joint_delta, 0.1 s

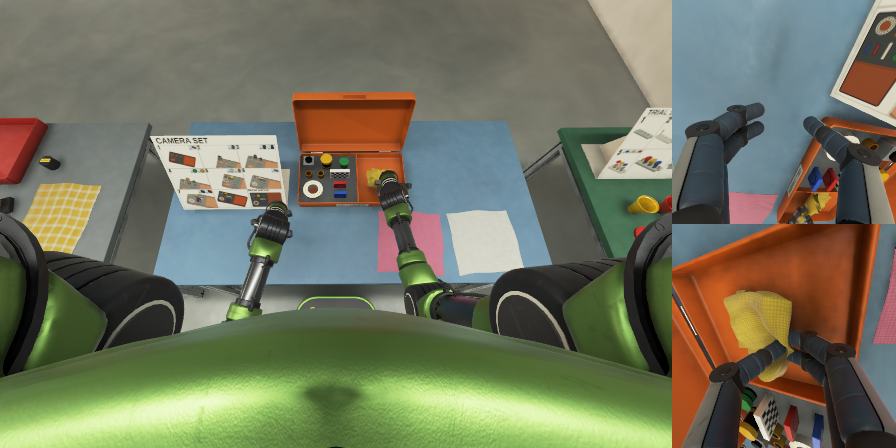R joints -6 1 76 -28 -15 -148, 602 -184 51, 40 1 -91, -91 5 -40, 0, tips 0 -6 142, 12 7 145, -12 7 145. L joints -13 -22 113 -22 -48 -147, 415 179 112, 14 -1 -99, 97 19 14, 43, tips 0 31 146, 12 -29 147, -12 -30 147. Torso joints 823. Base. Head 0 69. Camera 89 0 953, 36 0 -93, 0 -100 0

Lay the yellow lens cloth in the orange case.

R501510503580452420500t500506497i500495498m500495497 L500500500500500500501t500500500i500500500m500500500 B500500500 E500499
